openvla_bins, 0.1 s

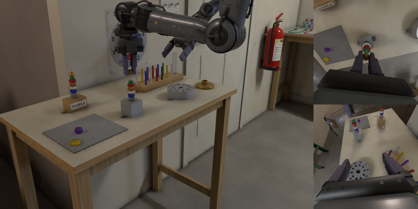R 74 -221 1347, -56 75 -34, -73 -25 64, 94. L -100 -124 1106, 0 93 37, 94 -13 33, 20. Base. Camera 469, -1 -93 -37

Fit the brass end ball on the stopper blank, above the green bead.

128 128 128 128 128 128 255 128 129 129 128 128 128 0 128 128 128
